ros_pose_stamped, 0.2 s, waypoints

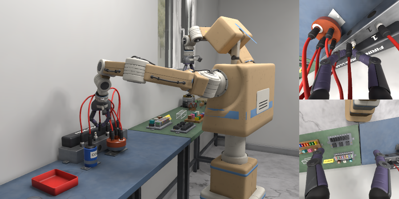R 375 -165 341, 0 0 -100, 0 100 0, 126, tips 0 -74 146, 0 74 147. L 520 426 151, 35 -20 -92, 48 88 -1, 10, tips 0 14 145, 0 -13 146. Base. Camera -464 1259 465, 62 -77 -15, -78 -63 0
right_pose: {position: {x: 0.3752, y: -0.1649, z: 0.3410}, orientation: {x: 0.000, y: -1.000, z: 0.000, w: 0.001}}
right_gripper: {position: 0.1261}
right_thumb: {thumb_x: 0.0000, thumb_y: -0.0744, thumb_z: 0.1461}
right_index: {index_x: 0.0000, index_y: 0.0737, index_z: 0.1467}
left_pose: {position: {x: 0.5200, y: 0.4263, z: 0.1508}, orientation: {x: 0.240, y: 0.949, z: -0.053, w: 0.197}}
left_gripper: {position: 0.0100}
left_thumb: {thumb_x: 0.0000, thumb_y: 0.0137, thumb_z: 0.1450}
left_index: {index_x: 0.0000, index_y: -0.0129, index_z: 0.1459}
base: {forward: 0.0000, left: 0.0000, turn_left: 0.000}

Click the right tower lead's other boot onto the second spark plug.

right_pose: {position: {x: 0.3747, y: -0.1644, z: 0.3412}, orientation: {x: 0.000, y: -1.000, z: 0.000, w: 0.000}}
right_index: {index_x: 0.0000, index_y: 0.0736, index_z: 0.1468}
left_pose: {position: {x: 0.5256, y: 0.4240, z: 0.1454}, orientation: {x: 0.239, y: 0.949, z: -0.052, w: 0.200}}
left_gripper: {position: 0.0000}
left_thumb: {thumb_x: 0.0000, thumb_y: -0.0074, thumb_z: 0.1340}
left_index: {index_x: 0.0000, index_y: 0.0192, index_z: 0.1278}
base: {forward: 0.0002, left: -0.0007, turn_left: 0.000}
